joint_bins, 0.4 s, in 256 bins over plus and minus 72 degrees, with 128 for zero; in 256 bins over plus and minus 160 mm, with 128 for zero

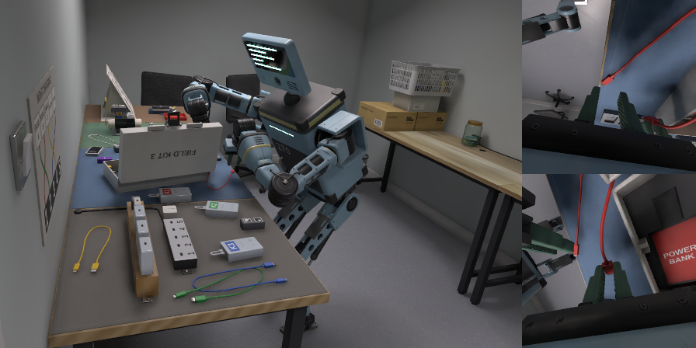R joints 142 37 -104 107 -59 83 -11, 440 -130 70, -27 14 -95, 93 -22 -29, 15. L joints 96 13 -60 119 -99 92 170, 363 -63 54, -13 -49 -86, 96 -27 1, 30. Torso joints 320. Base. Camera 1220 1331 630, -55 -76 -35, -83 55 9

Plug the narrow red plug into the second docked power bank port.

128 128 128 128 128 128 128 0 128 124 126 119 135 129 103 69 128 128 128 128
